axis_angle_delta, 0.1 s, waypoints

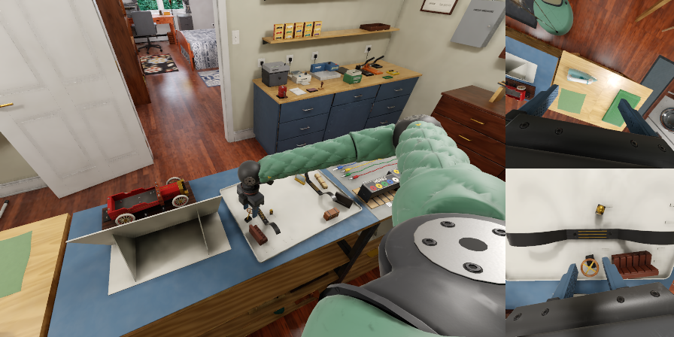R 603 -353 59, 0 0 -100, -99 -11 0, 46. L 469 650 656, 0 0 -100, 0 100 0, 110. Base. Head -34 41. Camera 129 -45 789, 62 -42 -66, -56 -83 0

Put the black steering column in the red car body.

right position: 0.0 0.0 -0.2; rotation: -0.15 0.00 0.99 0.8
left position: 0.0 0.0 0.0; rotation: 0.65 -0.75 -0.12 0.1
base: 0.0 0.0 0.0
